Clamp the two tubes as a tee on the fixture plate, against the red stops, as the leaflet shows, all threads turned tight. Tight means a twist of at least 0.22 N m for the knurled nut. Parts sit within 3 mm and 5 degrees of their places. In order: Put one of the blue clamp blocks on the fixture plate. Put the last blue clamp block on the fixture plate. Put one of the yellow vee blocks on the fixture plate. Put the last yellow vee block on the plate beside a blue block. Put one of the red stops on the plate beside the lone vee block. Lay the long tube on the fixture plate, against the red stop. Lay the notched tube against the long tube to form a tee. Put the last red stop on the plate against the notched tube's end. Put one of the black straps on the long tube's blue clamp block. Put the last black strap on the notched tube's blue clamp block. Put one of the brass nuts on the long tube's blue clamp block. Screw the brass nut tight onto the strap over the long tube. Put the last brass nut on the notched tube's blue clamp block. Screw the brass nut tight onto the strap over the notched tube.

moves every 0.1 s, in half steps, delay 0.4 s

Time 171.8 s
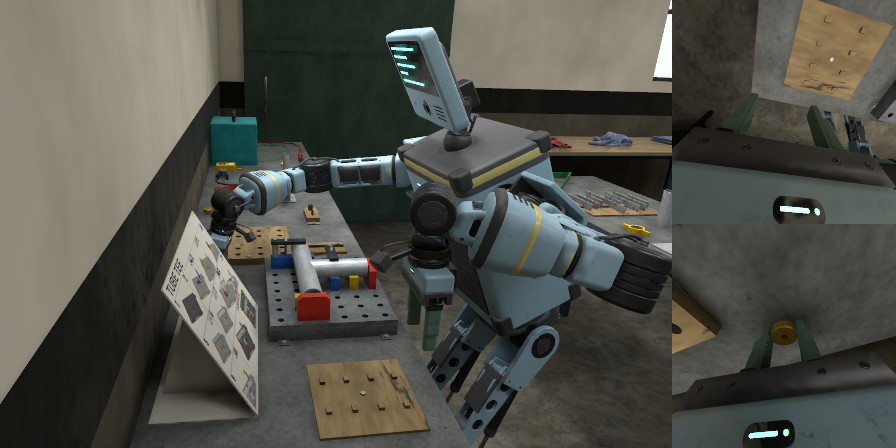C519 R420654598479598501497500400032e491592646 L540609438500600500484500599069e613575430

R578428494501456499500
R582434493500456500500
R587438490499454499500
R589442491500454497500
R590446492500456497500e515474534
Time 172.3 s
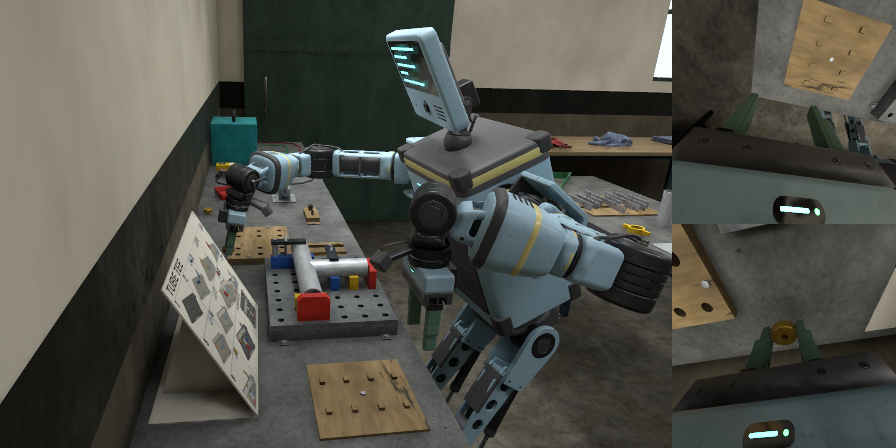C519 R434635597479598494528500404032e494584659 L540609438500600500484500599069e613575430

R588452492500460497500e515476531
R579466493500468497500e512484522
R568478493500476500500e509490517
R547496495500486500500
R527514498
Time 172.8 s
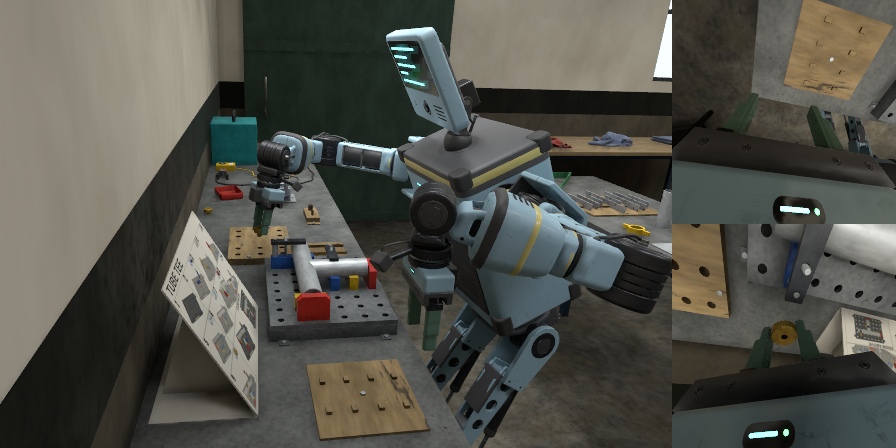C519 R458620594484598487563500423032e498578670 L540609438500600500484500599069e613575430

R510516498
R503512500
R500506500
R500504500
hold
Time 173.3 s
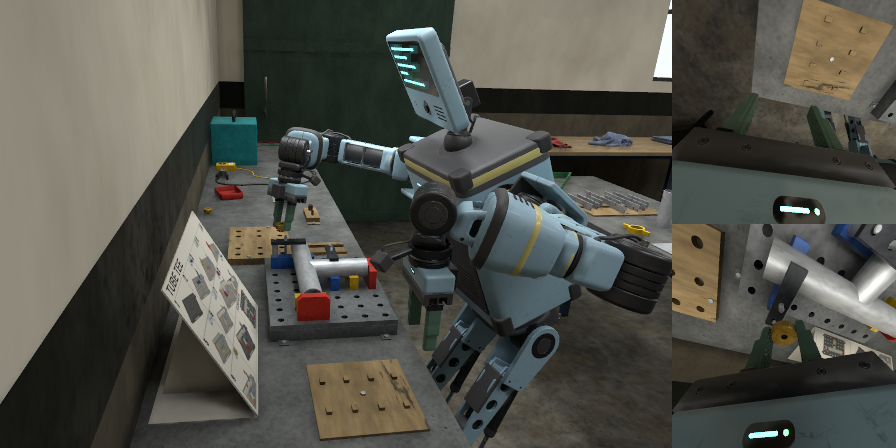C519 R469620593486598485572500430032e500578673 L540609438500600500484500599069e613575430

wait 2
R501500501
R504502504
R506504506
R507504507
R507504507
